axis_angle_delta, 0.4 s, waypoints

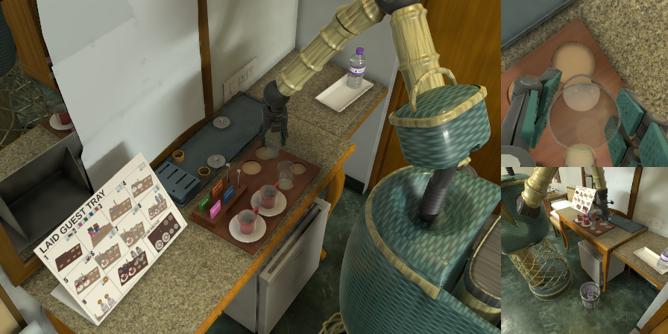R 683 -265 879, 11 -11 -99, -71 -71 0, 57. Base. Camera -113 799 2178, 44 -52 -74, -76 -65 0

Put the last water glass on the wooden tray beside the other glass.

position: -7.8 -1.9 0.2; rotation: -0.01 0.04 -1.00 14.0; gripper: 5.1
base: 0.0 0.0 0.0
